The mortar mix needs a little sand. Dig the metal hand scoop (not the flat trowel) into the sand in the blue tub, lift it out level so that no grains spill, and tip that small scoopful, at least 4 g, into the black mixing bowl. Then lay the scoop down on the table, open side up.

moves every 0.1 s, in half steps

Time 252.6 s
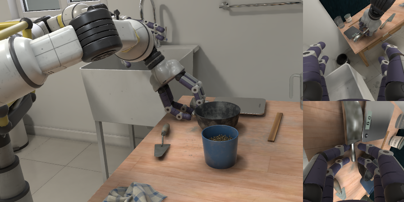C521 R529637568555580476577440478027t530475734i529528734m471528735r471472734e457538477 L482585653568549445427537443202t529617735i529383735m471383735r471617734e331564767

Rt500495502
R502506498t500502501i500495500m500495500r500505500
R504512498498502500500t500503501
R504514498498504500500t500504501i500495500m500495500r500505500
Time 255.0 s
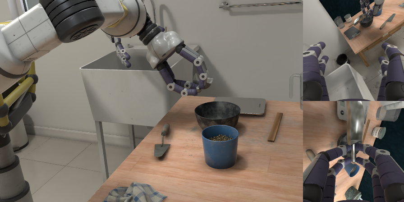C521 R532602542562575476575435489008t530484732i529517734m471520734r471480734e450517449 L482585653568549445427537443202t529617735i529383735m471383735r471617734e330563767

R510450399494494496500
R510456399494494496500
R510460395494494496500
R510466397494494496500
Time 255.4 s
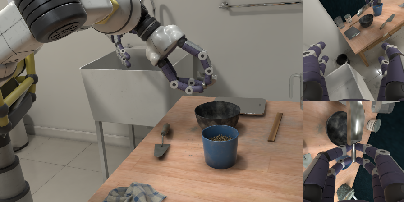C521 R534592521566572477573432496008t530484732i529517734m471520734r471480734e443513429 L482585653568549445427537443202t529617735i529383735m471383735r471617734e330563767

R510468395494494496500
R508470393494494496500e457492407 L500500500
R508472393494494496500e453494409
R510478393494494496500e453502409
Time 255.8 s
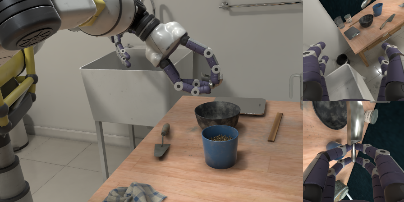C521 R536586499569569479571430503008t530484732i529517734m471520734r471480734e434511408 L482585653568549445427537443202t529617735i529383735m471383735r471617734e330563767

R510480391494494496500e451510407
R510484389494494496500e447516408
R510484389494494496500e445520410
R512486391494494494500e441524410
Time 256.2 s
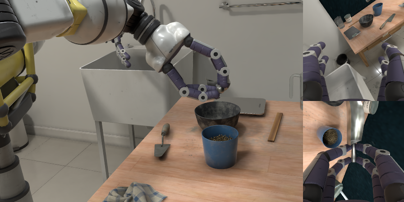C521 R538582476572566480569428510008t530484732i529517734m471520734r471480734e423515389 L482585653568549445427537443202t529617735i529383735m471383735r471617734e330563767

R510490391494492494500e439528412
R508496389494490494500e435536413
R510498391493490492500e431538415
R508506395491490493500e432544419
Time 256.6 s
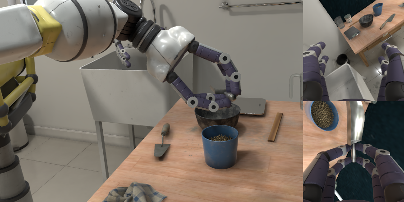C521 R541581454576562483565426518008t530484732i529517734m471520734r471480734e410522371 L482585653568549445427537443202t529617735i529383735m471383735r471617734e330563767

R507510407491488491500e437544431
R505518431489486491500e448542444
R503520458491488493500
R501512482
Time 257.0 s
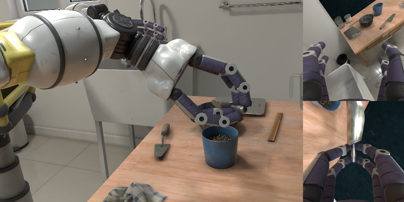C521 R542583439581557486558424529008t530484732i529517734m471520734r471480734e399530359 L482585653568549445427537443202t529617735i529383735m471383735r471617734e330563767

hold
hold
hold
R500496506492500499500
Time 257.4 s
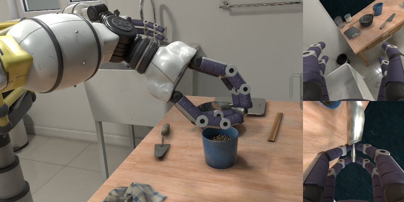C521 R542584438581556486558424530008t530484732i529517734m471520734r471480734e399531359 L482585653568549445427537443202t529617735i529383735m471383735r471617734e331563767

R499492510484498499500
R497488518476498498500
R496486522472498498500
R494486531468498496500
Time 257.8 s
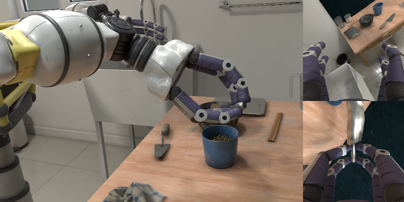C521 R542582441583552479556429543008t530484732i529517734m471520734r471480734e403527363 L482585653568549445427537443202t529617735i529383735m471383735r471617734e331564767

R495488535466498497500t500524488i500463481
R495492540462498497500
R495496544462498497500
R496504548462500497500e556454578
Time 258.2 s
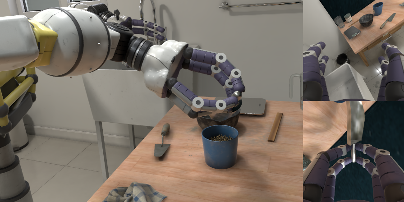C521 R541579448585543469553441561008t530484732i529517734m471520734r471480734e412519374 L482585653568549445427537443202t529617735i529383735m471383735r471617734e331564767

R494512553462500497500
R496520552466500497500
R496532548470502498500
R497546538478502500500
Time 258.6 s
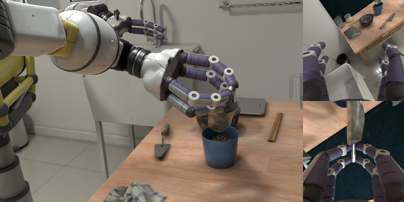C521 R540583458586532459551457574008t530484732i529517734m471520734r471480734e424513391 L482585653568549445427537443202t529617735i529383735m471383735r471617734e331564767

R498550528486500499500
R497548514494500500500
R499544510
R501536508
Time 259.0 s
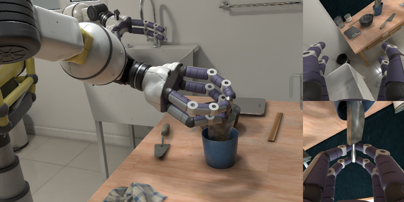C521 R539592462586529457552462577008t530484732i529517734m471520734r471480734e431516399 L482585653568549445427537443202t529617735i529383735m471383735r471617734e331563767

R498532506
R498528502502500502500
R500524500504500502500
R500518498508498501500
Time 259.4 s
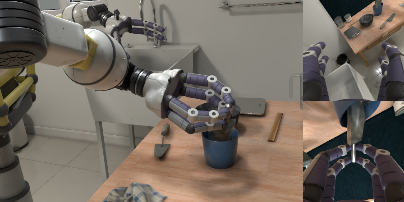C521 R539597462585529457552460576008t530484732i529517734m471520734r471480734e433518399 L482585653568549445427537443202t529617735i529383735m471383735r471617734e331563767

R500514496510498503500
R500512494512498503500
R502514494514500503500
R500514494516500503500
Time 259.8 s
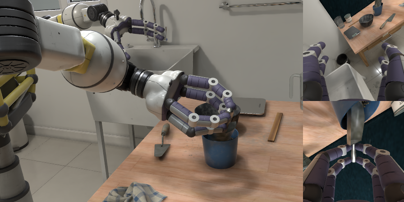C521 R539599461585534460552455572008t530484732i529517734m471520734r471480734e431520395 L482585653568549445427537443202t529617735i529383735m471383735r471617734e330563767

R499512492518498503500
R499512492520498502500
R501512490520498502500
R501512488520500502500
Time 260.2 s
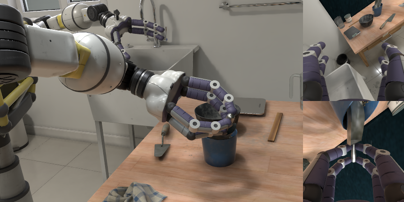C521 R539602460585540465553446566008t530484732i529517734m471520734r471480734e428524388 L482585653568549445427537443202t529617735i529383735m471383735r471617734e330563767

R501510488520498502500
R501510486522498502500
R501508484522498502500
R501506482524500502500
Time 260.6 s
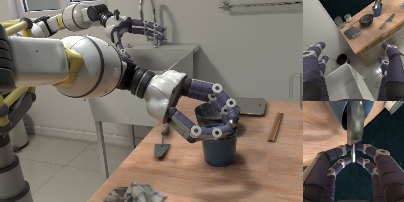C521 R540603457584546471553438557008t530484732i529517734m471520734r471480734e422527379 L482585653568549445427537443202t529617735i529383735m471383735r471617734e330563767

R502506480524500502500
R502506478524500502500
R502506480524498502500
R502506478526498502500
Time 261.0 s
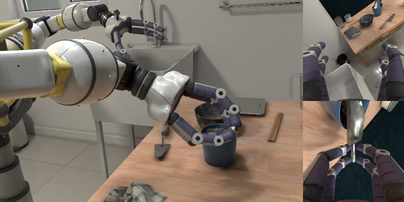C521 R540605454583552479555430546008t530484732i529517734m471520734r471480734e416532371 L482585653568549445427537443202t529617735i529383735m471383735r471617734e330563767

R502508476528498502500
R502508476528498502500
R502508478528500502500e455528455
R500508478528500502500e455526459
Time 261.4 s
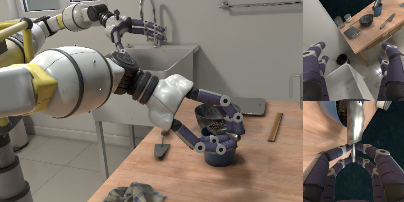C521 R541607449582556490556424532008t530484732i529517734m471520734r471480734e407539361 L482585653568549445427537443202t529617735i529383735m471383735r471617734e330563767

R500510480530500502500e455528461
R500510480530498502500
R500514480532498502500
R502514480532500502500
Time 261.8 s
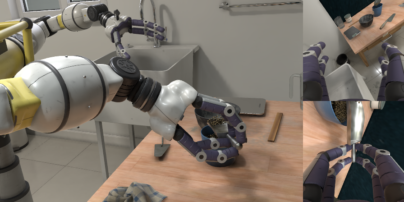C521 R541610446581559502558420515008t530484732i529517734m471520734r471480734e398545354 L482585653568549445427537443202t529617735i529383735m471383735r471617734e330563767

R502516480530500502500
R501516482530500502500
R499518486530498502500
R501514490526498502500
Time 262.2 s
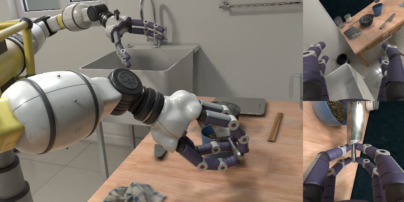C521 R541613443580558514559419498008t530484732i529517734m471520734r471480734e391551348 L482585653568549445427537443202t529617735i529383735m471383735r471617734e330563767

R501514492524500500500
R500512494520500500500
R498510494518500501500
R500508496514500501500
